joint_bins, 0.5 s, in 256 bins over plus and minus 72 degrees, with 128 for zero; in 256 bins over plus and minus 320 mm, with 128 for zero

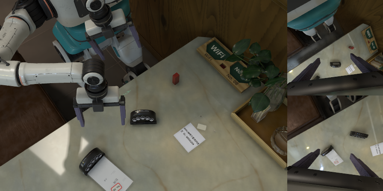R joints 114 44 -108 104 -83 90 -90, 474 -244 195, 9 -15 -98, 55 83 -7, 128. L joints 118 -2 -86 99 -67 99 -102, 311 -47 271, 12 15 -98, 39 90 19, 128. Torso joints 271. Base. Camera 957 -344 1216, -41 23 -88, 59 80 -6

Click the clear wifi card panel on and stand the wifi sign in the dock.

115 100 122 98 123 124 193 255 105 114 118 116 97 100 92 255 127 128 128 128
